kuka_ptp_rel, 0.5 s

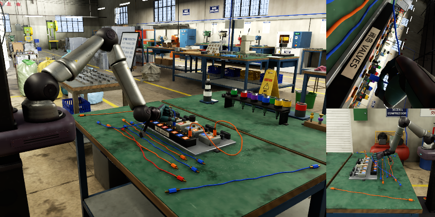R joints -19 62 -30 109 -21 -72 -50, 656 8 94, 90 -30 -31, 31 95 -1, 0, tips 17 37 106, 19 53 108, 7 45 62, -10 44 55, -22 42 50. Torso joints 723. Base. Camera -91 -1014 510, 53 80 -27, 84 -55 0

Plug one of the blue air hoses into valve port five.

PTP_REL {A1 0.41, A2 0.02, A3 -0.11, A4 0.46, A5 -0.92, A6 -0.26, A7 0.94}
GRIP(0.2)
SET_thumb({thumb_x 1.1, thumb_y 8.6, thumb_z -6.7})
SET_index({index_x 1.3, index_y -7.7, index_z -7.5})
SET_ring({ring_x 0.1, ring_y -0.1, ring_z 1.3})
